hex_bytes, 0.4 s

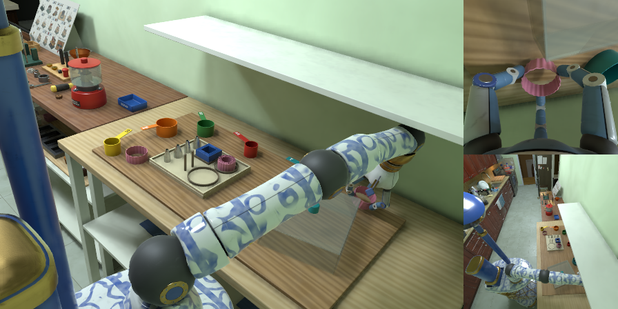R 429 666 898, -9 94 32, -40 -33 85, 60, tips 0 -38 146, 33 19 146, -33 19 146. Base. Camera 1585, 3 52 85, 100 -6 0

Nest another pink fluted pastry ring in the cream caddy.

8B795877B5267C8601AEE800800800800800800800800800800800800
